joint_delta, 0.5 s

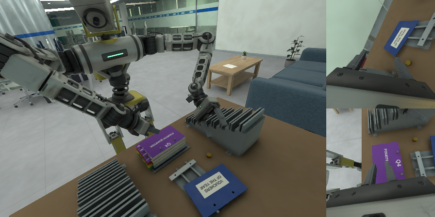R joints 113 20 -146 114 14 9 -111, 360 0 135, -4 66 -75, 100 8 2, 25. L joints 88 52 -126 110 -20 -36 -132, 542 174 149, 84 -35 -41, -50 -22 -84, 80. Torso joints 465. Base. Camera 795 -216 544, -71 45 -54, 59 80 -11

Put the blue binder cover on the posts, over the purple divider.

R554378491405333674923498 L454366485431505307387522 B500500500
